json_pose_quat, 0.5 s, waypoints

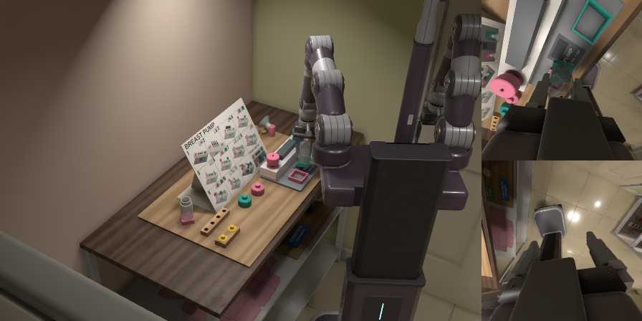R 289 -199 1140, 0 0 -100, 0 -100 0, 94. L 425 244 981, 0 1 -100, -16 -99 -1, 47. Base. Camera -1429 407 2250, 81 4 -58, 5 -100 0
{"right": {"position": [0.289, -0.199, 1.140], "rotation": [0.000, 1.000, 0.000, -0.001], "gripper": 0.094}, "left": {"position": [0.425, 0.244, 0.981], "rotation": [0.004, -0.997, 0.082, 0.001], "gripper": 0.047}, "base": [0.000, 0.000, 0.000]}

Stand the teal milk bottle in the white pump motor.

{"right": {"position": [0.288, -0.198, 1.140], "rotation": [-0.001, 1.000, 0.000, -0.001]}, "left": {"position": [0.514, 0.187, 0.979], "rotation": [0.001, -0.972, 0.233, 0.000], "gripper": 0.043}}
